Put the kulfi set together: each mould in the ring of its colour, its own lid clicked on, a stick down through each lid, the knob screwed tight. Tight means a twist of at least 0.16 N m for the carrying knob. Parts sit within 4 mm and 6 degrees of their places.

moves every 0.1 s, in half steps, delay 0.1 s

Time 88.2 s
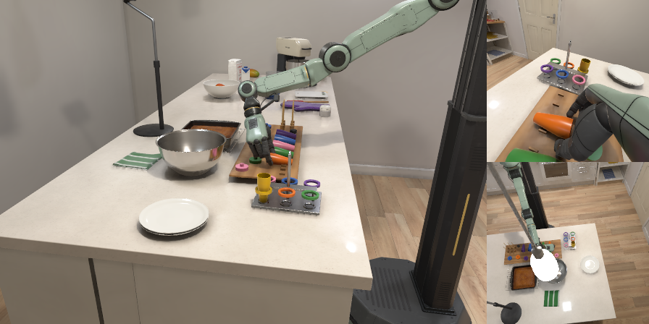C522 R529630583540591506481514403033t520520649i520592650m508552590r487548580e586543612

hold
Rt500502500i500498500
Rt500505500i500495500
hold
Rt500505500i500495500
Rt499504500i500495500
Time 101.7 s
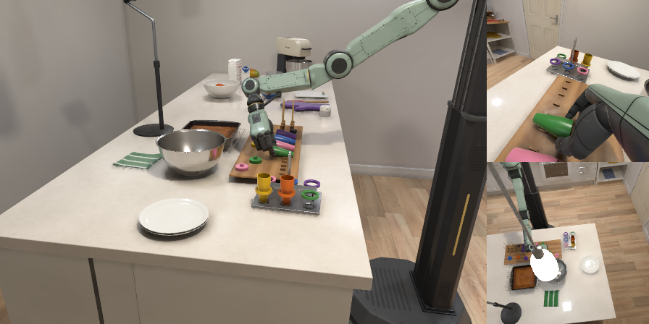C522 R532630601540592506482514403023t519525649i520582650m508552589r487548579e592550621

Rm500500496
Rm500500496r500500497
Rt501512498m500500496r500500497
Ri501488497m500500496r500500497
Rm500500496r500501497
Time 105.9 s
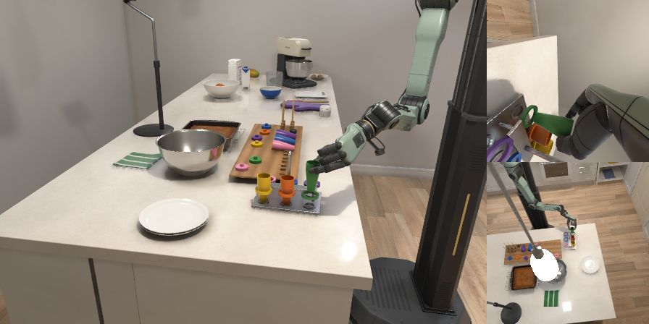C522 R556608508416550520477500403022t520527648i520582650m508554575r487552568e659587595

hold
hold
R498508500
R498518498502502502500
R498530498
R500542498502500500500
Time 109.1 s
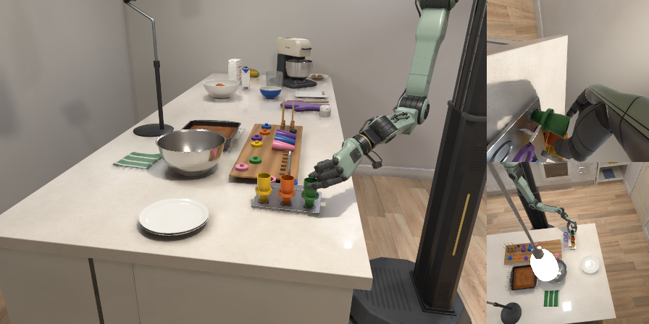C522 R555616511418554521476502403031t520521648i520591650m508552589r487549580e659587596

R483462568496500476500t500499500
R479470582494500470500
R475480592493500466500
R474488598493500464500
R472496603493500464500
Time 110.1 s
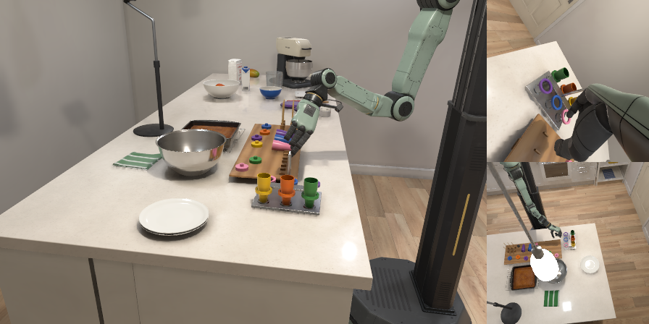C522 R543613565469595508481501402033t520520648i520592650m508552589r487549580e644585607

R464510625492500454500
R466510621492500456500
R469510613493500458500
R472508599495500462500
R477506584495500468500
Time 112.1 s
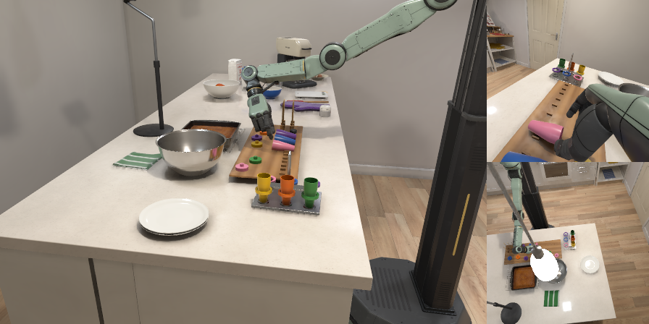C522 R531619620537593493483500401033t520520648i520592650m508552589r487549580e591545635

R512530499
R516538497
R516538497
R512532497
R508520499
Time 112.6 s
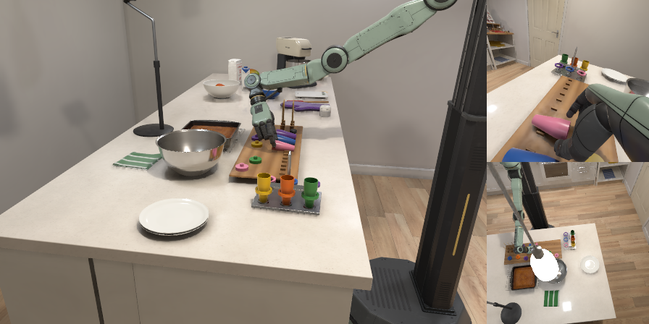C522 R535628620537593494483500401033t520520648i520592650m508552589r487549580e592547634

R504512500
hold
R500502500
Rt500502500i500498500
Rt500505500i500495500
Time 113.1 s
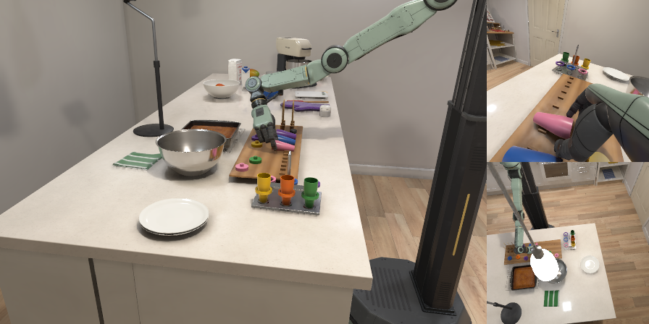C522 R535630620537593494483500402033t520520648i520592650m508552589r487549580e592547634

hold
Rt500504500i500495500
Rt500503500i500495500
Rt500503500i500495500
Rt499503500i500495500
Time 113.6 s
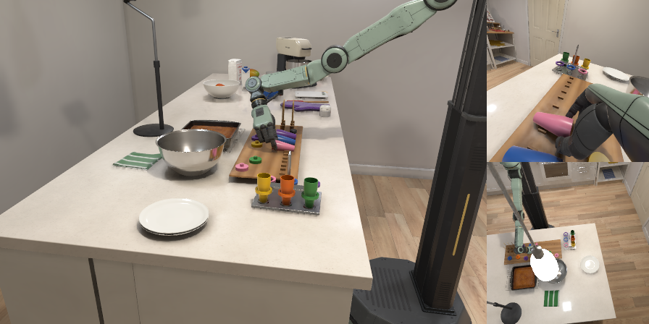C522 R535630620537593494483500401023t520526649i520584650m508552589r487549580e592547634

Rt499504500i500494500
Rt500501500i500497499
Rt501506499i501492498m500500498r500500498
Rt501511498i501488497m500500496r500500496
Rt501513497
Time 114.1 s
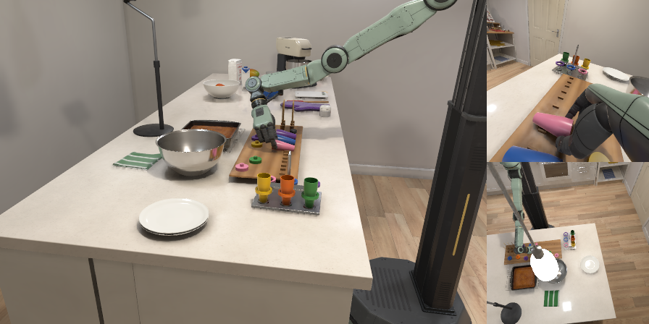C522 R535630620537593494483500402021t520527649i520582650m508552587r487549577e592547634

Rt501514497i502488497m500500496r500500496
Rm500500496r500500497
Rt501512498m500500496r500500497
Rm500500496r500501497
hold
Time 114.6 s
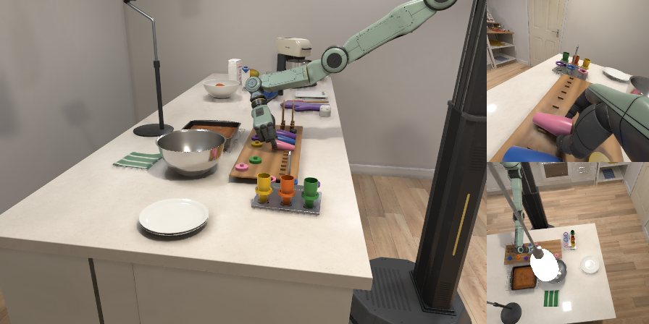C522 R535630620537593494483500401020t520528648i521581650m508552580r487549572e592547634

Rm500500496r500501497
R500496500
R500490500m500501497r500501497
R502478500
R502466498
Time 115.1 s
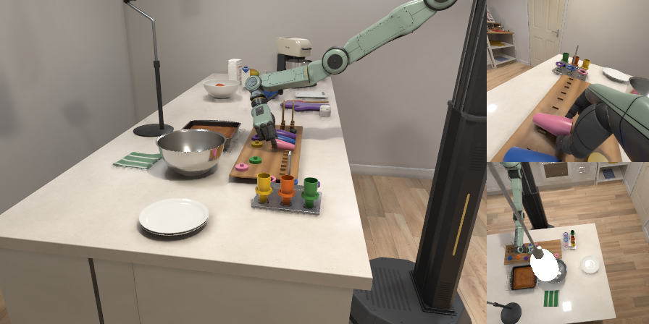C522 R535627620537593494483500401021t520528648i521581650m508553576r487551568e594550634

R501460488500498504500m500501499r500501499
R500458476499496510500
R499464460497494518500
R497470444496490526500
R498476432495486533500
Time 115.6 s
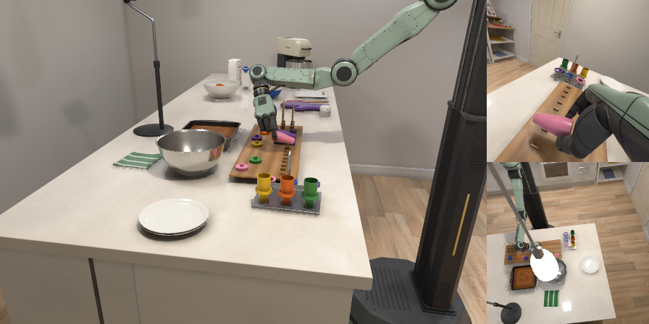C522 R534617612524597494488497401021t520528648i521581650m508554576r487552568e603561628

R497480420493484539500
R497482414491484543500
R495482408492484545500
R495484408492484547500
R497484408492482547500
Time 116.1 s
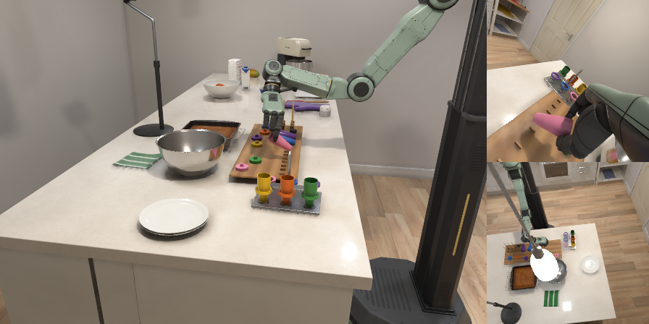C522 R531612588484598489506490401021t520528648i521581650m508554575r487552568e617574618

R497484410492482547500
R495484410492482547500t502513498
R493486410492484547500
R493488410492484547500
R495492410492482547500
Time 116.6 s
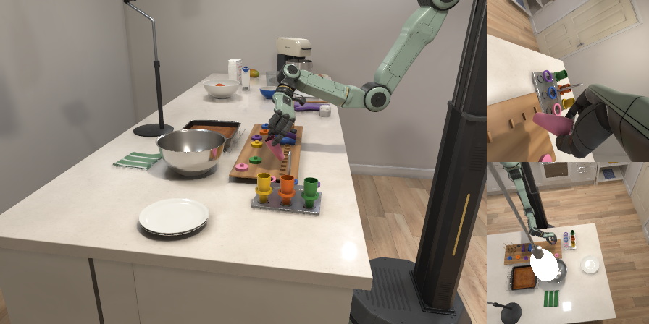C522 R528607562447582478526491404021t520528649i521582650m508554575r487552568e629580610

R493500410492482547500
R493508414492484547500
R494514424493486543500
R493514438495488535500
R495512460496492522500
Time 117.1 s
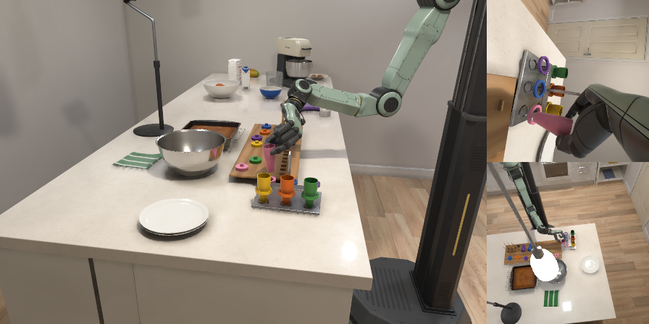C522 R525607539423552464543500410021t521528649i521582650m508554575r487552568e636583606

R498508478497496512500
hold
hold
hold
hold
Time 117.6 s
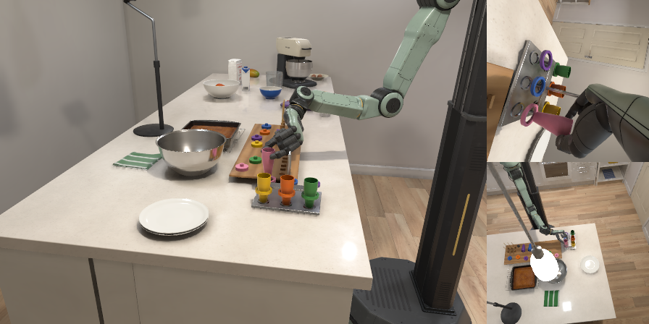C522 R525608537421549463544501410021t521528649i521582650m508554575r487552567e637583605

R500508500500498502500
R500516500
R500530502
R500542502
R500544502502500500500
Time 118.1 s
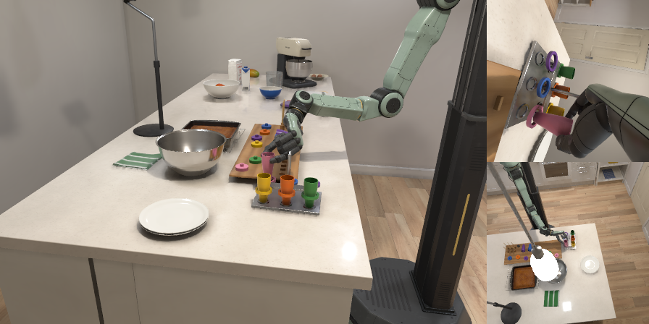C522 R524614537421549462544501410021t521528649i521582650m508554575r487552567e637583605

R500536500
R502526500
R502520500
R500514500
R500508500t501510498i501491498
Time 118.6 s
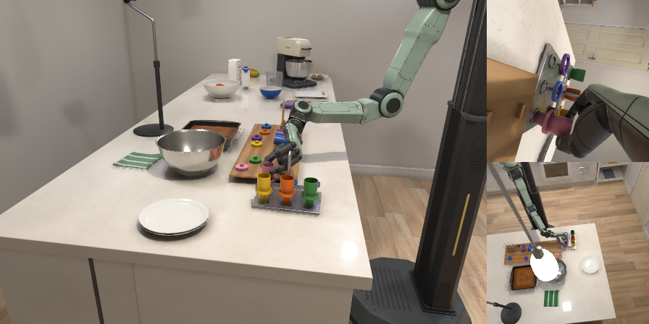C522 R525621537421549462544502410021t521528649i521582650m508554575r487552568e637583605

R500504500t500503500i500497500
Rt500499500i500501500
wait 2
Rt501499500i500501500
Rt501497500i500502500
Rt500493500i500507500m500499504r500499503
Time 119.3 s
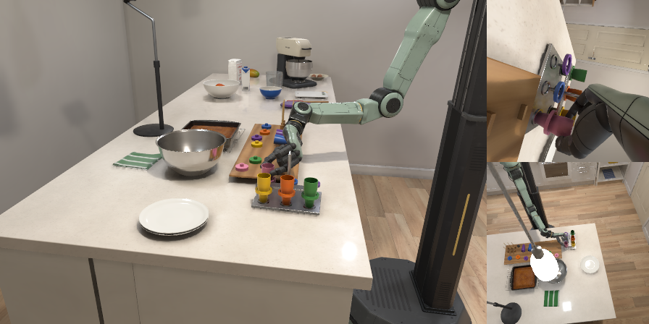C522 R525622537421549462544502410025t521525649i520585650m508554575r487552567e637583605

Rt500495500m500498508r500499506
Rt499498500m500498509r500499506
R500500500i499501500m500500508r500499507
Rm500500506r500499506
Rr500498505
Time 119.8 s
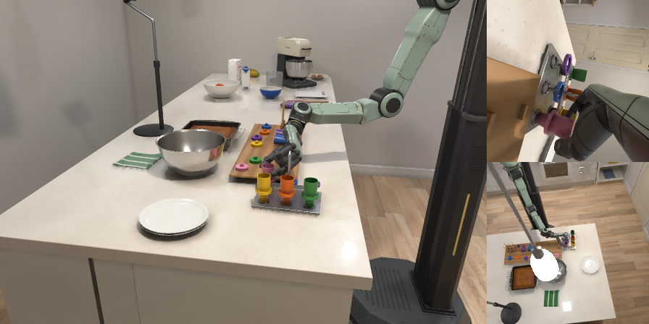C522 R525622537421549462544502410032t520521649i519591650m508552587r487550577e637583605

Rm500500502
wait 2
R500494500
R500486502
R500474506500500498500
R501466514500502494500
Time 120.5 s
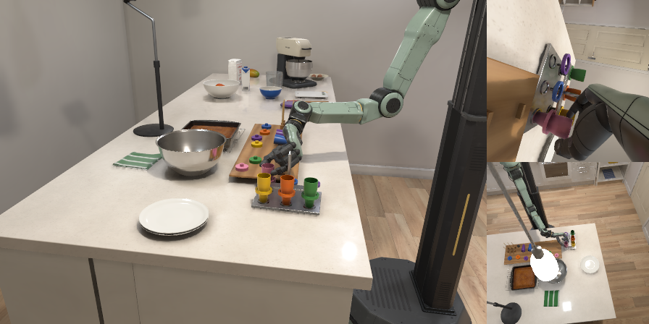C522 R525620538422549462544502410031t520521649i519591650m508552589r487548579e637583605

R503464536501506486500
R505468562504510478500
R507476588505514467500
R507482606505516459500t500499500i500501500
R505486616507518457500
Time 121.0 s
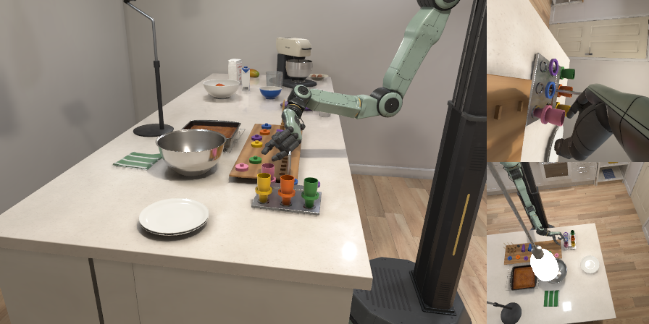C522 R527613554430565470536496407031t520521649i519591650m508552589r487548579e636583610

R506488618506520455500
R508492618506520455500m500500501
R506494620508518455500
R506500620508518453500
R506504620508520453500
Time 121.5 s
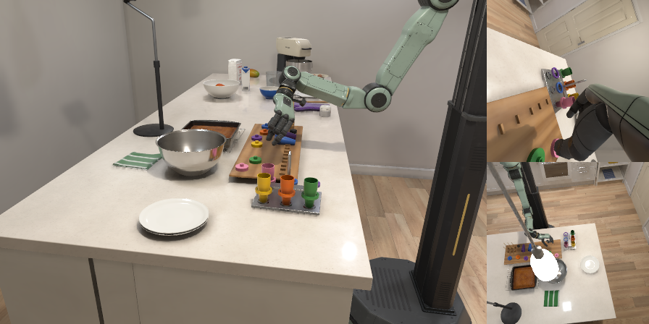C522 R530611586459590484517490402033t520520649i519592650m508552590r487548579e626578619

R506510620508520453500
R506514620508520455500
R506516620506518455500
R506516618506518455500
R505514608507518459500
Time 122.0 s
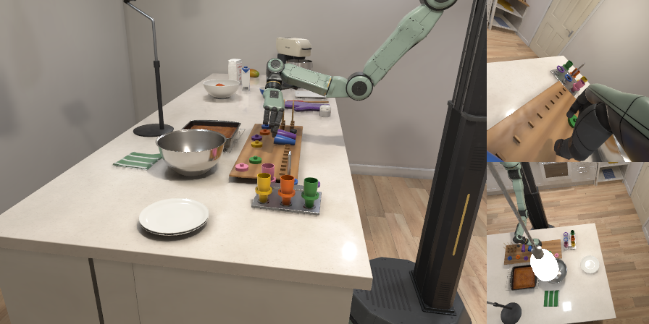C522 R533615619497600493495493400033t520520649i519592650m508552590r487548579e612568632

R504512594507514465500
R503508564506510475500
R503504536505506486500
R501502516
hold
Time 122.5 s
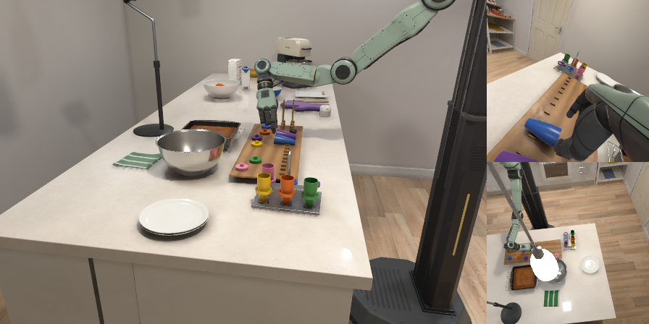C522 R535617638521598496484499401033t520520649i519592650m508552590r487548579e603558641

hold
hold
hold
hold
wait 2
R504508498
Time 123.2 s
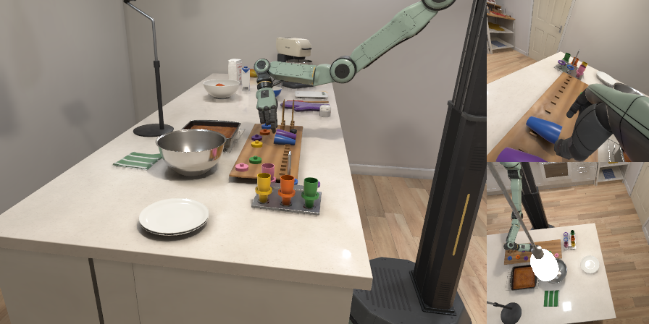C522 R535617638521598497484500401033t520520649i519592650m508552590r487548579e603558641

R508518497500500498500
R512532499
R512540499
R510540499
R508534499
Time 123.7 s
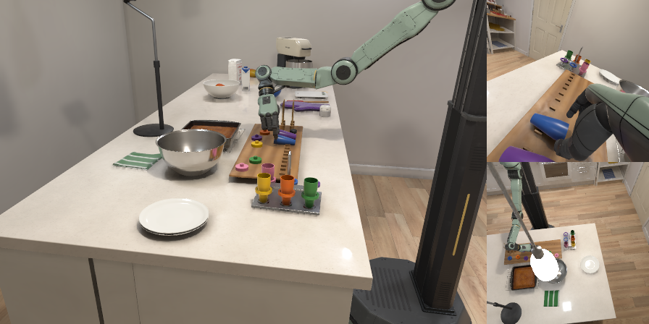C522 R538626638522597496484500401033t520520649i519592650m508552590r487548579e605559640

R506524500
R504514500
hold
hold
Rt500502500i500498500
Rt500506500i500495500
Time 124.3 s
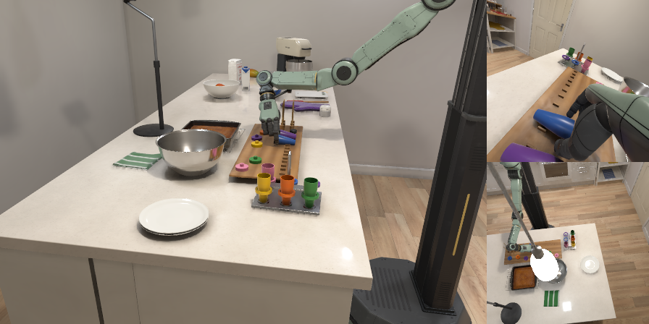C522 R539630638522598496484500401032t520520649i519592650m508552590r487548579e605560640

hold
Rt500505500i500495500
Rt500504500i500495500
Rt499504500i500495500
Rt500504500i501495500
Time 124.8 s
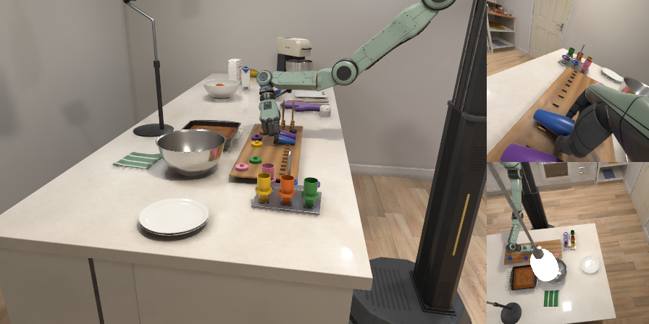C522 R539629638522598496484500401022t520527649i520585650m508552590r487548579e605560640

Rt500502499i500497499
Rt501507498i501493498m500500497r500500498
Rt501512497i501489497m500499496r500500496
Rt501513498i501488498
Rt501512498m500500496r500500496
